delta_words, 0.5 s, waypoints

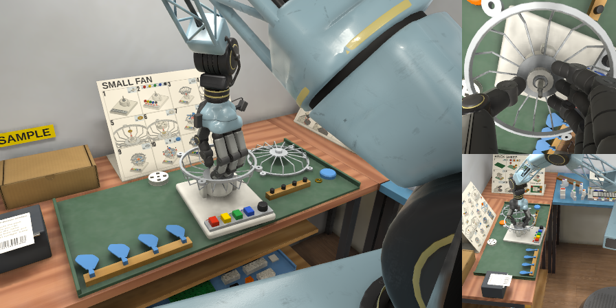R -30 451 806, 0 100 1, 67 1 -74, 44, tips 0 -32 176, 30 26 177, 0 35 178, -30 26 177. Camera 566, 1 46 89, 100 -1 0

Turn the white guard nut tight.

R up 1 away 1 ccw 53 close 2t500498500i500505501m500497500r500505501
